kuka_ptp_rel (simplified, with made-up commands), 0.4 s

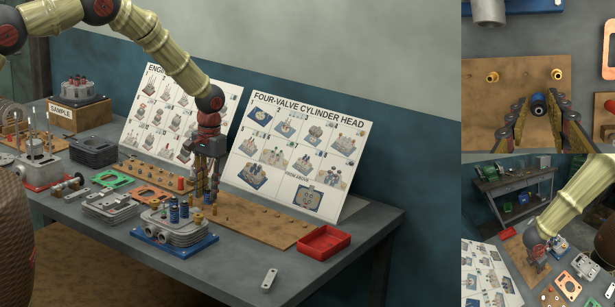R joints -26 39 29 71 1 42 -23, 635 303 47, 0 0 -100, -75 66 1, 29. Torso joints 252. Base. Camera 596 -1530 929, 5 92 -38, 100 -4 3

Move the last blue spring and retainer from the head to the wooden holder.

PTP_REL {A1 0.38, A2 -3.83, A3 -0.55, A4 2.14, A5 -0.02, A6 2.22, A7 -0.36}
